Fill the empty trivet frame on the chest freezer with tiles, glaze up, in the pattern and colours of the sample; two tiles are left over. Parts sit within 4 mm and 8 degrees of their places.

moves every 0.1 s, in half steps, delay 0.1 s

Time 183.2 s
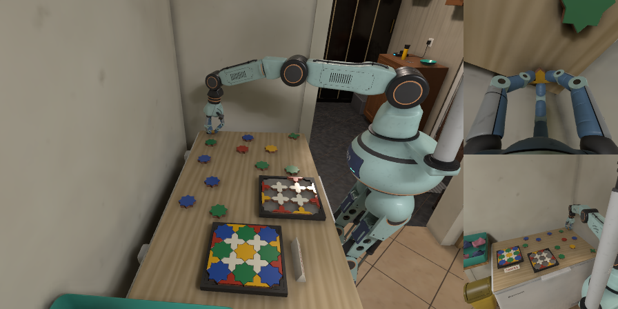C532 R475641535488599505401488508016t500482647i514508646m489507647e561562499

R500498500
R500484500i495497498m504498498
R502468497500502500500
R512458479500506500500
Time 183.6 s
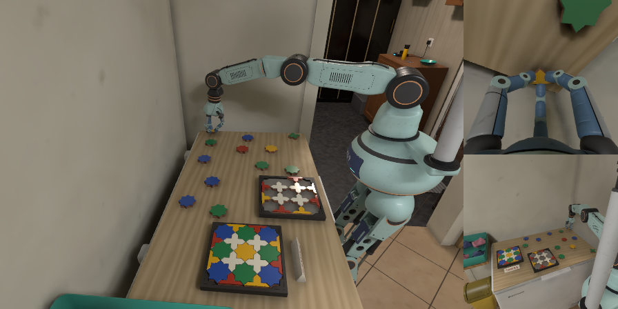C532 R475638535488599505401488508015t500482646i514508646m489506646e561561499

R528460456498510499500
R542470434500512500500
R554486418501512498500
R559496409499512497500
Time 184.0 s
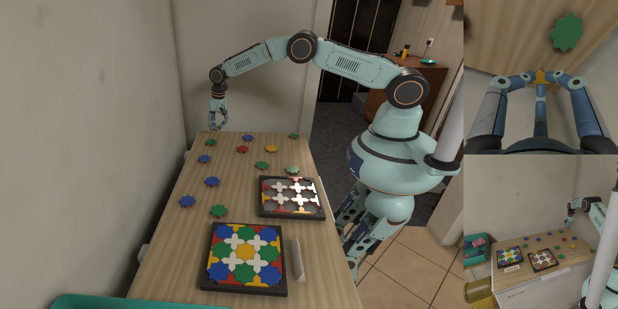C532 R482631524488599506402487515015t500482646i514508646m489506646e564540494

R560500408499512497500
R562500409501512498500
R562500409498514499500
R561500406498514499500
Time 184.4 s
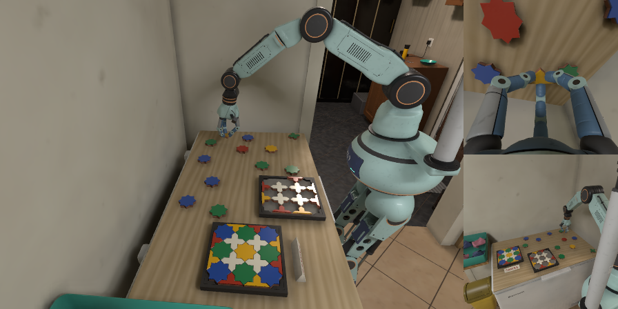C532 R494631504489599508404488524015t500482646i514508646m489506646e569521484

R560500408499512497500
R560500408501512498500
R559500409500512500500
R560500408498514499500
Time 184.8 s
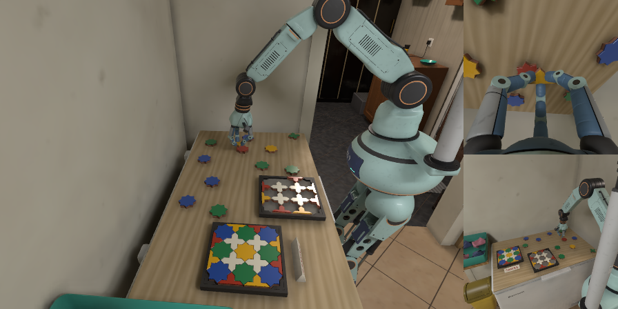C532 R507631484490599509407487533015t500482646i514508646m489506646e575510473

R560500408498514499500
R560500408499512497500
R560500408501512498500
R557500408500512500500
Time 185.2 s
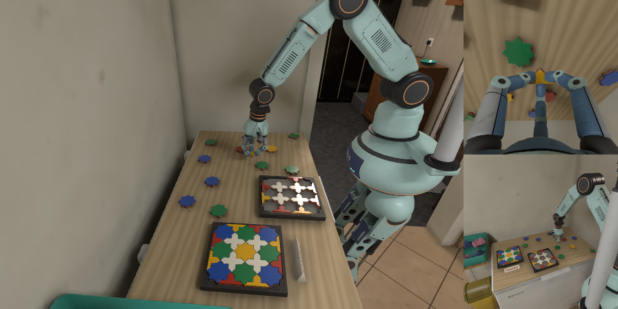C532 R520631463491599510410488542015t500482646i514508646m489506646e581503462

R558502407498514499500
R559502409498514499500
R559502409500512500500
R551502423500510500500
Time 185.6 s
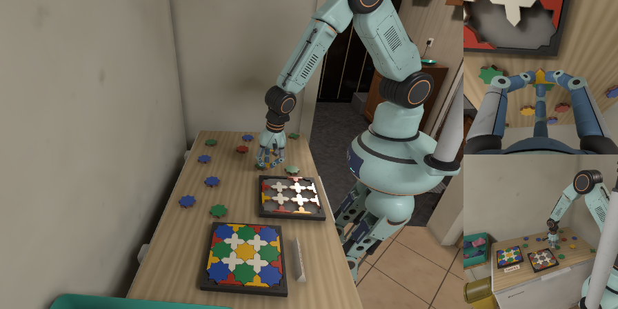C532 R533631443492599511415487551015t500482646i514508646m489506646e586499452

R538502441498508499500
R522506466
R507510488
R500510500
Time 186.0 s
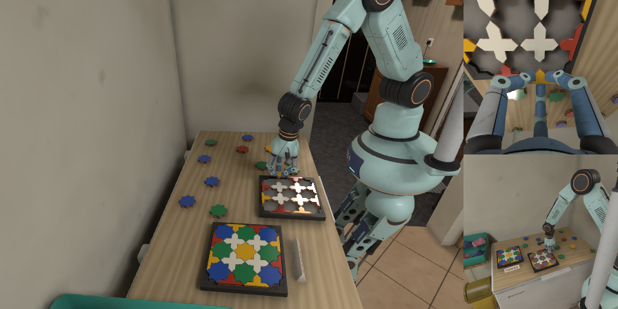C532 R540632432492599511417487555015t500482646i514508646m489506646e589498444

R499504502
hold
hold
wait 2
Ri495496497m503497499
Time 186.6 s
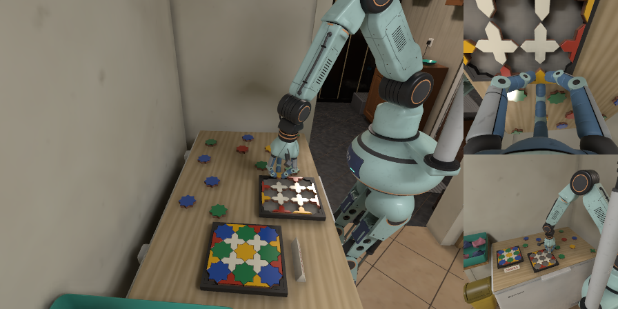C532 R540633432492599511417488555015t500482646i514508646m489506646e589499444

hold
hold
hold
R501502503496500500500
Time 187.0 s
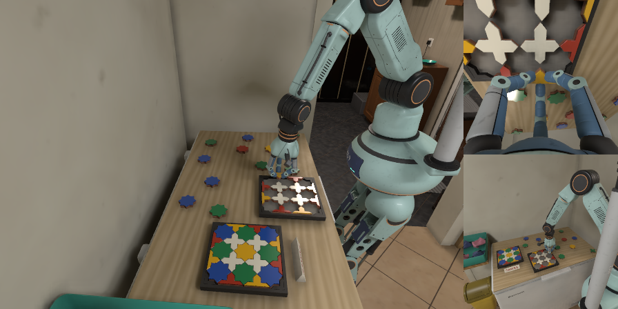C532 R540633432492599511417488555015t500482646i513508646m488506647e589499444

R500506504494500499500
R501508503
R500508500
R500508500
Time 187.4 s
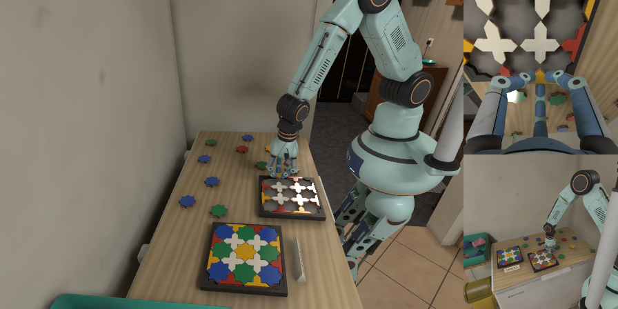C532 R540634433493599508417489555015t500482646i513508646m488506647e588499445

R500508500
R500510500
R500508500
R500504500
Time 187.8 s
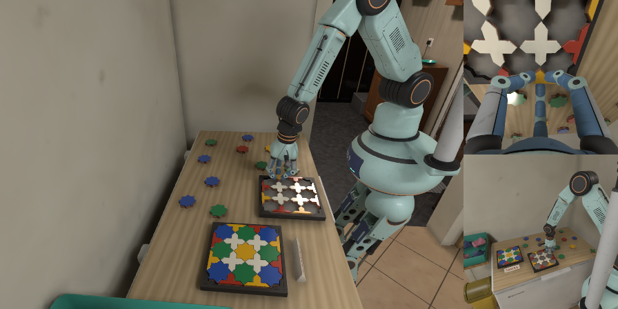C532 R540636433493599508417490555015t500482646i513508646m488506647e587500445

hold
hold
Rt500503499i497498499m503499499
Rt500501500i499499500m501500500
Rt500498500i501501500m499501500
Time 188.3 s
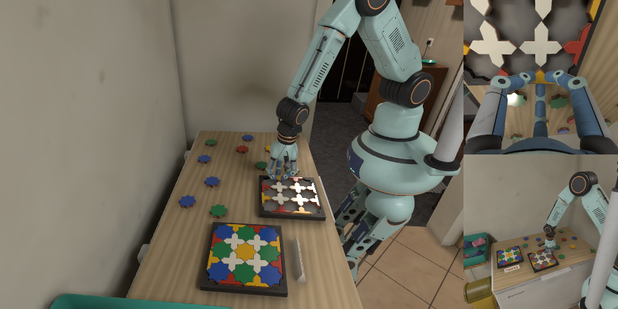C532 R540636433493599508417489555015t500482647i514508646m488506647e587500445

Rt500496500i503502500m496502500
Rt500496500i504502500m495502500
Rt500497500i503502500m496502500
Rt500500499i502501500m495503500
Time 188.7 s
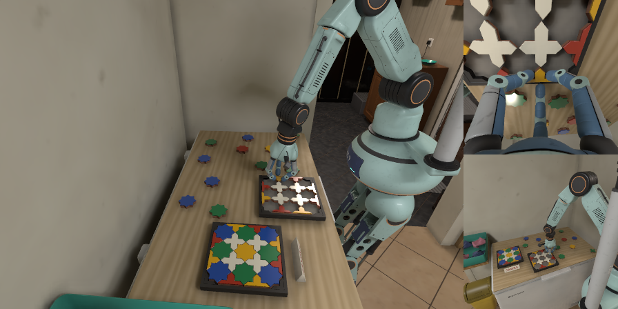C532 R540637433493599508417489555023t500478647i517510647m485508647e587500445

Rt500501500
Ri501501500
hold
Rm500501500
hold
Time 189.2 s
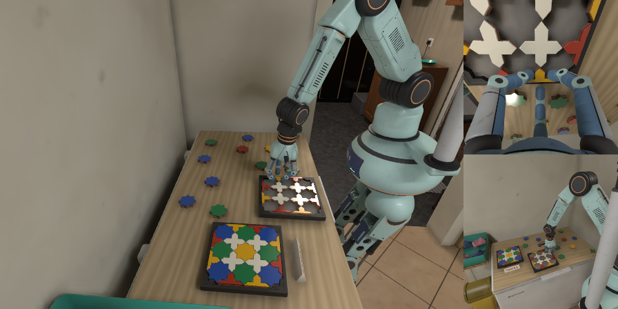C532 R540637433493599508417489555027t500479647i518511647m481511647e587500445

hold
R503486502498498499500t500492500i507504500m493504500
R510472510498494499500t500480500i518510500m483510500
R530474531496482495500t500481500m484510500
R551484552495470493500
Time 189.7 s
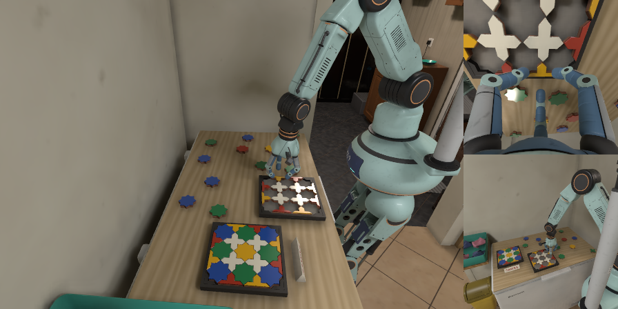C532 R542633434493600507415491552052t500465647i529517647m471517647e589498446

R559494562493464492500
R559504562493462492500m498501500
R545516549495470493500
R532524532497482494500
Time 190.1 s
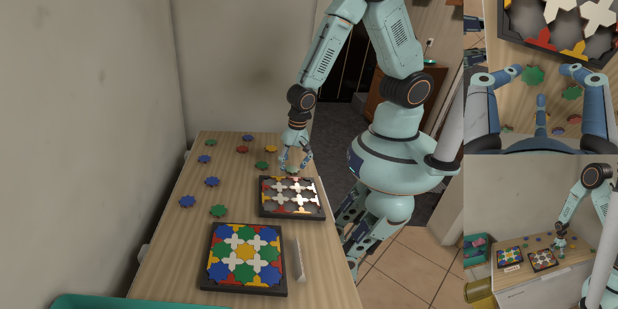C532 R554633447498600501404498528068t500458647i536521647m464521647e594493455

R517522514499490497500
R504516505
hold
hold
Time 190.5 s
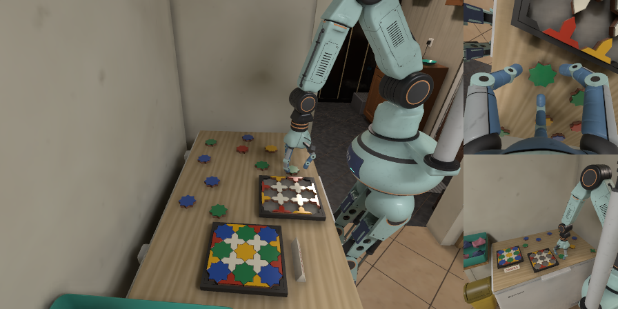C532 R558637450500600500403500522068t500458647i536521647m464521647e591494457

hold
hold
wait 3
R500510500t500505500i496497500m504497500
R501518503501502498500
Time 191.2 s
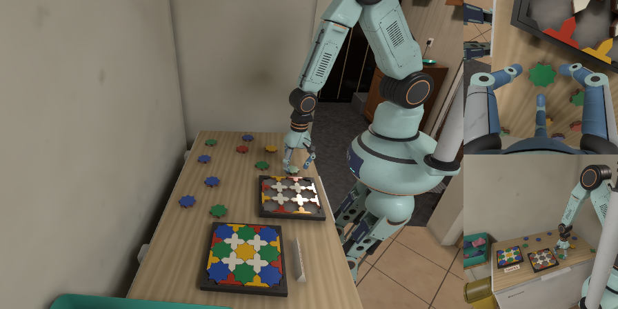C532 R558637450500600500403500522068t500458647i536521647m464521647e591494457

R501520503t500505500i496497500m504497500
R500516500500500500500t500506500i495498500m505497500
R500510500t500506500i495498500m505497500
Rt500506500i495498500m505497500
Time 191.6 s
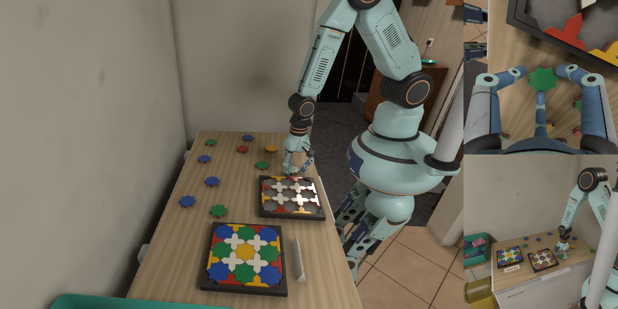C532 R558641450500600500403500523054t500465647i531518647m469517647e588497456

Rt500506500i496497500m505497500
Rt500506500i496497500m505497500
Rt500503499i497498499m504498499
Rt500505498i494496498m506496498
Rm506496497
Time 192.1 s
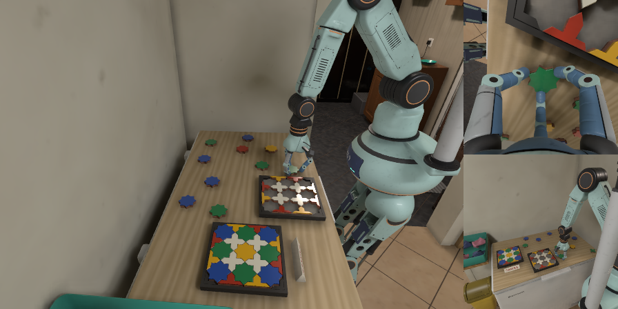C532 R558641450500600500403500523047t500470647i528517647m473516647e588497456

hold
hold
R500484500
R500466496
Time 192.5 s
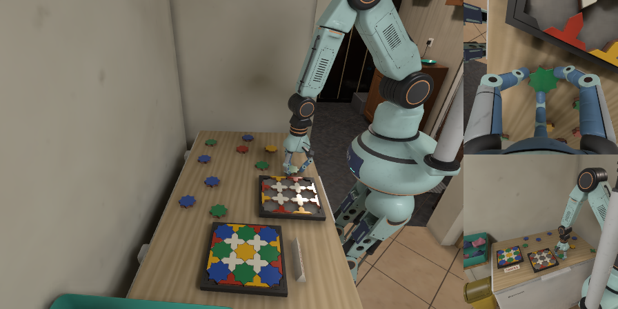C532 R558641450500600500403500523046t500470647i528516647m473515646e588497456

R503456474500496500500
R507456448500494500500
R509470429500492500500
R509486420500492500500
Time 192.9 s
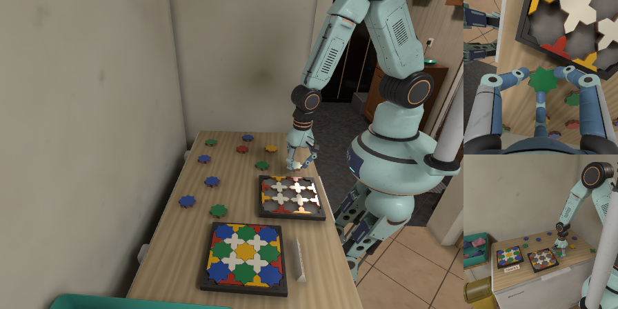C532 R558632443500600500402500520046t500470647i528516647m473515646e595492454

R509496415500492500500
R509500415498494499500
R510502414498494499500
R510502418500492500500
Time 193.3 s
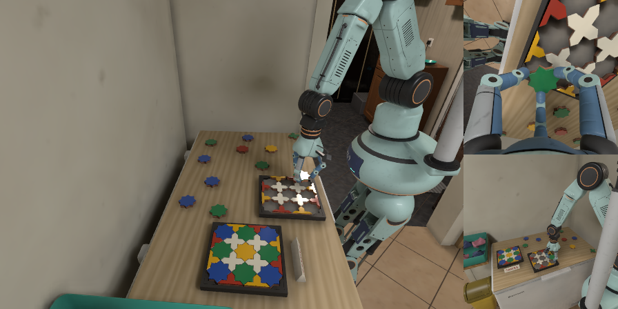C532 R560631424500600500401500515046t500470647i528516647m473515646e597492445

R509504429
R506506446498496499500
R505508471
R501508491
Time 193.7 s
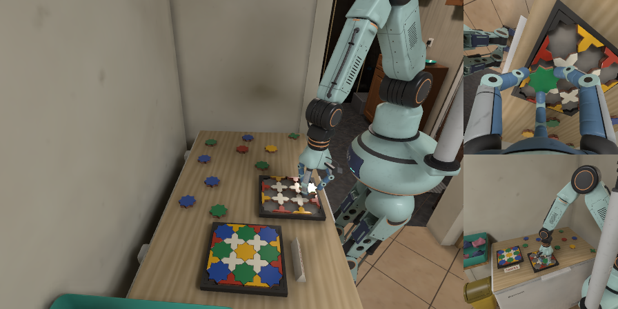C532 R562632410500600501401500510046t500470647i528516647m473515646e598494437

R500506500
hold
R500500500
hold
hold
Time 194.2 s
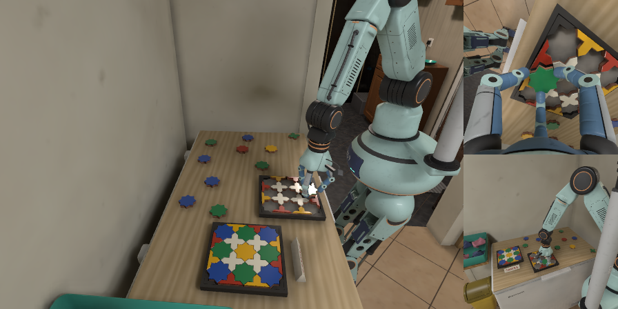C532 R562633410500600500401500510046t500470647i528516647m473515646e597495436

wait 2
Ri493497498m505497499
R498504499
R498506499499500502500
R500506500
R500506500
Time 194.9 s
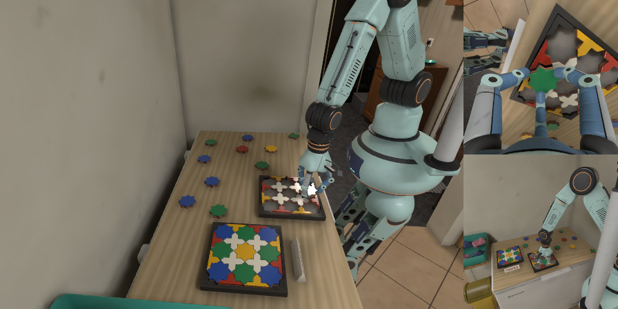C532 R562634410500600500401500510046t500470647i527517647m473516647e596496436

R500508500i495495498
hold
R500502500
hold
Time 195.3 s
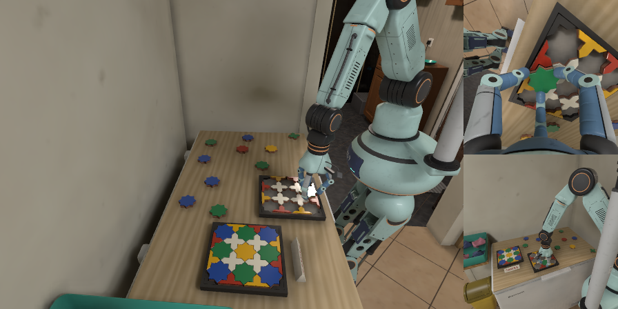C532 R562635410500600500401500510046t500470647i527516647m473516647e596497435

hold
Rt500502499i497498499m503499499
Rt500499500i499500500m500499500
Rt500498500i502501500m498501500
Rt500496500i504502500m496502500
Rt500496500i504502500m496503500
Ri502501500m497502500
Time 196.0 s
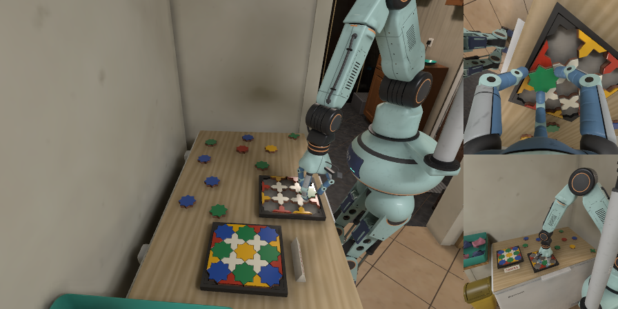C532 R562635410500600500401500510051t500467647i529517647m471516647e596497435

hold
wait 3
R500492500t500493500i505503500m494503500
R497484505
R484486523500498500500m496503500
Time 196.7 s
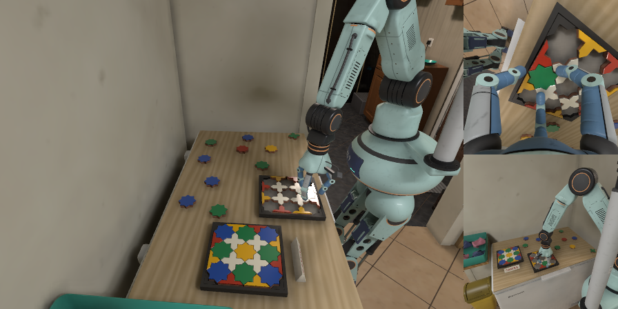C532 R562634410500600500401500510059t500463647i532519647m467519647e596496435

R469494547501496498500
R454498568501496498500
R445500584500496500500
R441500591500496500500
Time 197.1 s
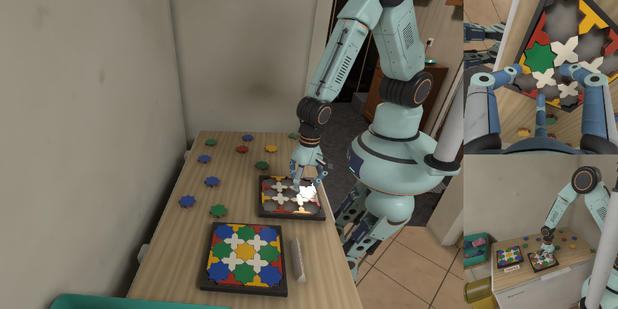C532 R556632419500600500400500508068t500458647i536521647m464521647e594495441

R442500589500496500500
R441500586502496501500
R440500588502496501500
R441502586502496501500
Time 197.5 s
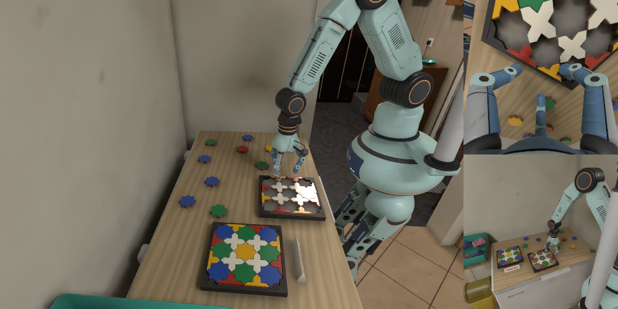C532 R543632438501600499400501505068t500458647i536521647m464521647e588497452

R445506584502496501500
R457512567
R471518543
R486518520
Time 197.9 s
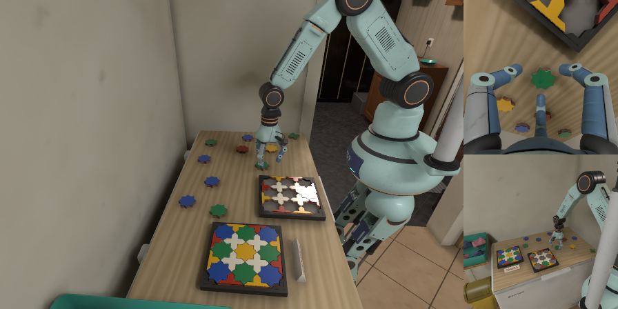C532 R532634456501600499400501503068t500458647i536521647m464521647e583501461

R497514505
R500506500
hold
hold
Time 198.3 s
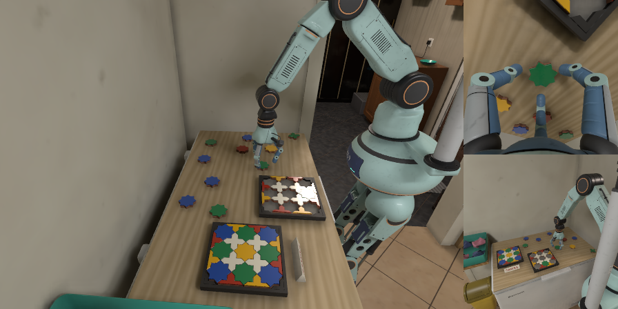C532 R530637459500600500400500503068t500458647i536521647m464521647e580504462

hold
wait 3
R500510500t500506500i495497500m504497500
R500518500
R500522500t500506500m504497500
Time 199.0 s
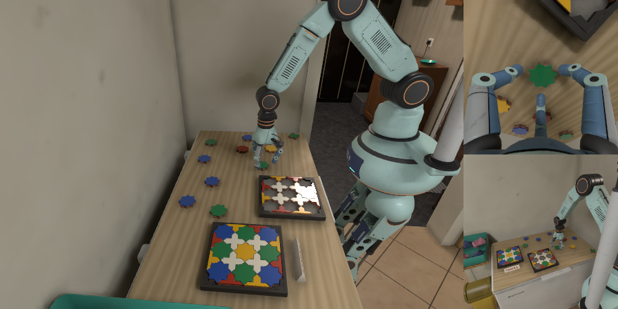C532 R530638459500600500400500503063t500461647i534520647m465520647e580504462

R500518500t500506500i495497500m505497500
R500510500t500506500i495497500m505497500
Rt500506500i495497500m505497500
Rt500506500i495497500m505497500
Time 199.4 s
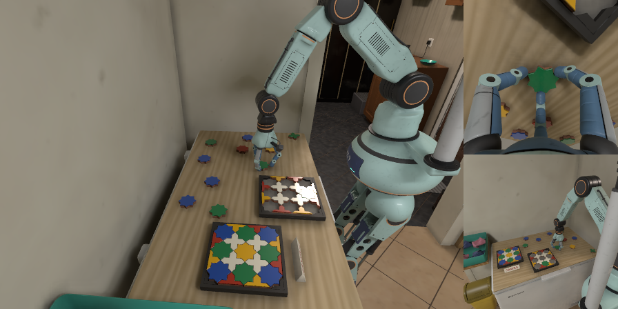C532 R530641459500600500400500503050t500468647i528517647m471517647e578506462

Rt500501500i499499500m505497500
Rt500504498i496497498m504498498
Rt500506497i493496497m506497497
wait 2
Rt500505499
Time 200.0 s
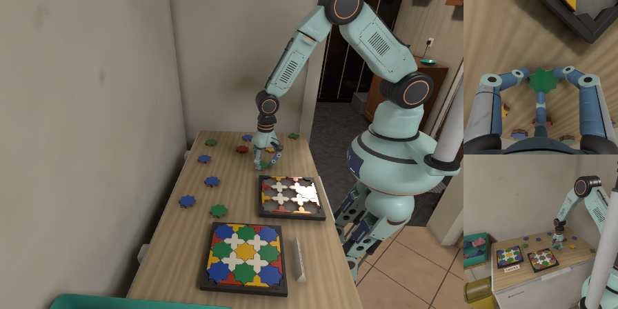C532 R530641459500600500400500503046t500470646i527516647m473516646e578506462

hold
R500496500
R500482500
R502468497
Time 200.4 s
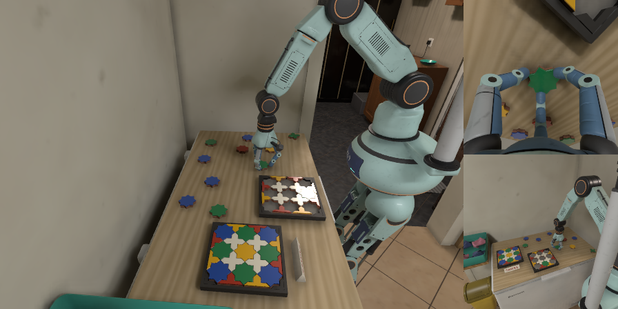C532 R530640459500600500400500503046t500470647i527516647m473516646e578506462

R509458473
R514456443500502500500
R520470421
R523488412500502500500
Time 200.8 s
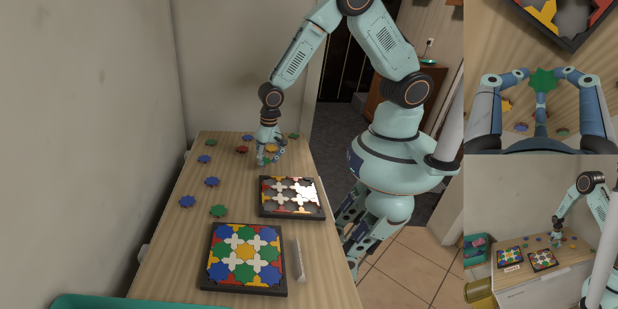C532 R532632450500600500400500503046t500470647i527516647m473516646e583501459

R524498410500504500500
R524498410
R522500409498502499500
R522500409498504499500
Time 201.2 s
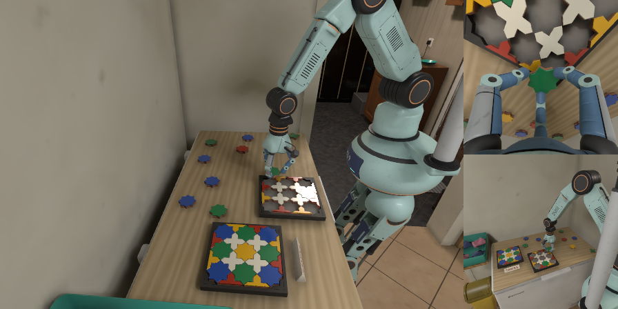C532 R537631431500600501400500505046t500470647i527516647m473516646e587499449

R524500410
R524500410500502500500
R524500410500504500500
R523502412i495495498
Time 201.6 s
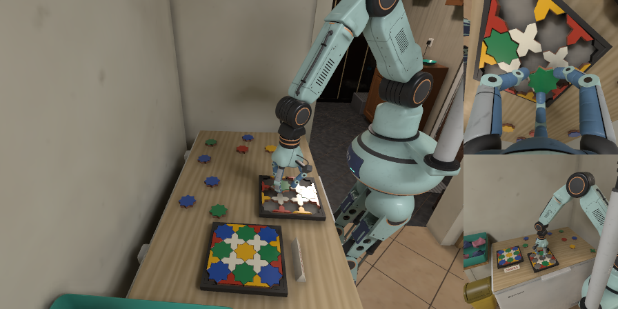C532 R542631411500600501400500508046t500470647i527516647m473516646e589501439

R520504426498502499500
R515506446
R508506470
R503508490
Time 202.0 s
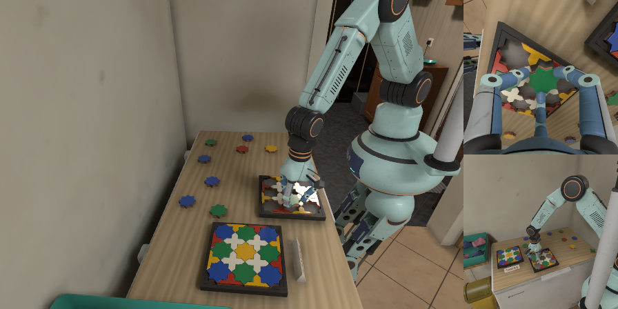C532 R545632396500600501400500509046t500470647i527516647m473516646e590503430

R500506500
R499502502i494496498m504496499
hold
hold
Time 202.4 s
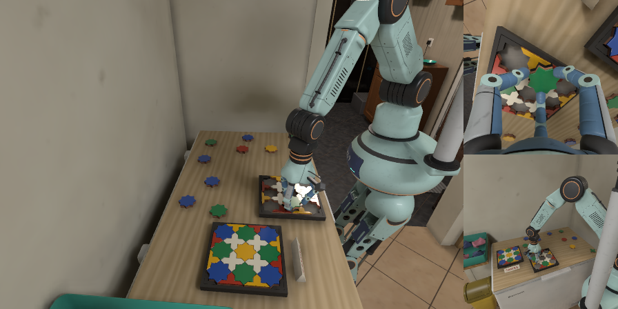C532 R545633396500600500400500509046t500470647i527516647m473516646e590504429

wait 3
R500502500
R499504502500502500500
R499506502
R499506502499502502500
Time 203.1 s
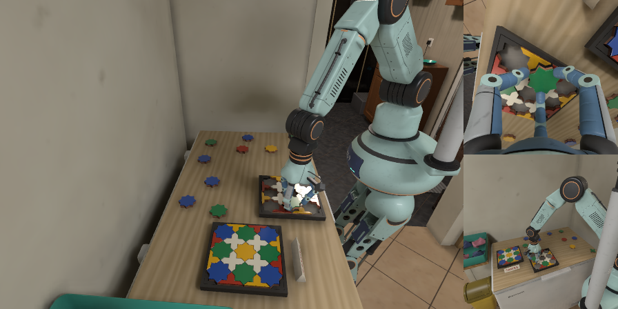C532 R545633396500600500400500510046t500470647i527516646m472516646e590504429

R500506500
R500506500500500500500
R500506500
hold
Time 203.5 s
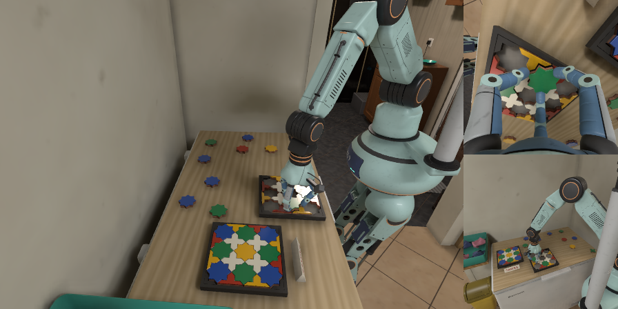C532 R545635396500600500401500511046t500470647i527516646m472515646e589505429

hold
Rt500504499i496497499m504498499
Rt500501500i499499500m501499500
Rt500499500i501501500m499500500
Rt500497500i503502500m497502500
